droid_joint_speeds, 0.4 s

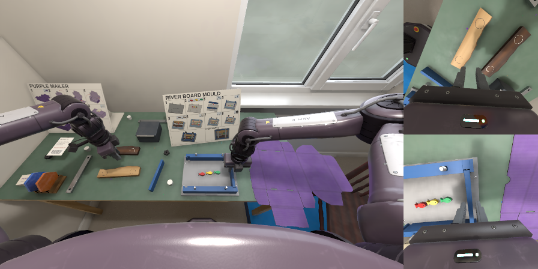R joints 93 37 -121 111 -62 -8 -18, 397 -151 67, 0 0 -100, -1 -100 0, 22. L joints 109 70 -127 101 -70 3 60, 438 395 133, 0 -1 -100, 86 50 0, 24. Torso joints 746. Base. Head 0 52. Camera 131 2 689, 61 0 -79, 0 -100 0

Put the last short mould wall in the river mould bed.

[0.40, 0.57, 0.00, 0.22, -0.24, 0.25, -0.34, 0.80, 0.06, -0.12, -0.08, 0.29, 0.05, -0.06, -1.04, 0.78, 0.001, 0.000, 0.000, 0.000, 0.00, 0.00]
